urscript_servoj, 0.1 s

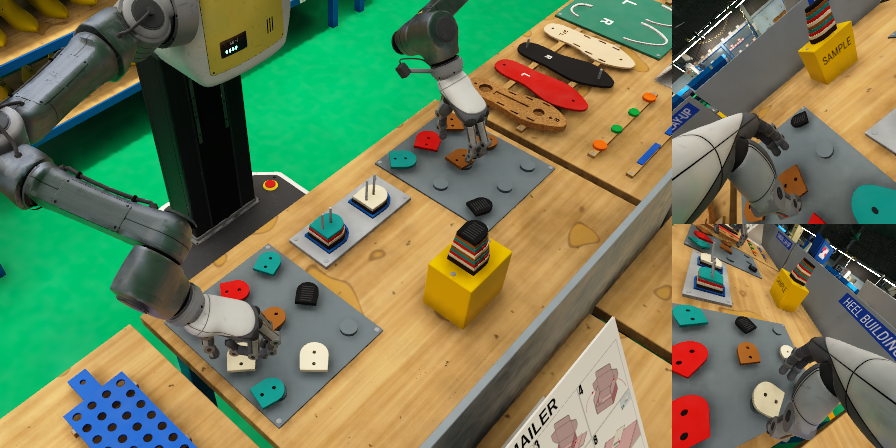R joints 49 86 -51 93 113 -53 -36, 628 -487 853, 0 0 -100, 68 73 0, 63, tips 12 11 134, 26 91 135, 7 90 135, -11 44 71. L joints 75 61 -82 131 43 -75 91, 594 140 867, 0 0 -100, -100 8 0, 66, tips 12 -10 134, 26 -92 135, 7 -91 135, -11 -43 71. Torso joints 602. Base. Camera 1171 -839 1837, -46 49 -74, 73 68 0
servoj([0.8561, 1.4942, -0.8955, 1.6255, 1.9687, -0.9229, -0.6220]) # right
rq_move(99) # right
set_thumb([0.012, 0.011, 0.134]) # right
set_index([0.026, 0.091, 0.135]) # right
set_middle([0.007, 0.090, 0.135]) # right
set_ring([-0.011, 0.044, 0.071]) # right
servoj([1.3105, 1.0707, -1.4365, 2.2929, 0.7554, -1.3102, 1.5798]) # left
rq_move(94) # left
set_thumb([0.012, -0.010, 0.134]) # left
set_index([0.026, -0.092, 0.135]) # left
set_middle([0.007, -0.091, 0.135]) # left
set_ring([-0.011, -0.043, 0.071]) # left
set_torso([0.602])
set_base([0.000, 0.000, 0.0000])

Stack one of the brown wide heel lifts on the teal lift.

servoj([0.8438, 1.4885, -0.8849, 1.6227, 1.9618, -0.9227, -0.6232]) # right
set_thumb([0.012, 0.010, 0.134]) # right
set_middle([0.007, 0.091, 0.135]) # right
servoj([1.2692, 1.1016, -1.4428, 2.2819, 0.7214, -1.2650, 1.5482]) # left
set_index([0.026, -0.092, 0.136]) # left
set_middle([0.007, -0.092, 0.136]) # left
set_ring([-0.011, -0.044, 0.071]) # left
set_torso([0.605])
set_base([0.000, 0.000, 0.0001])
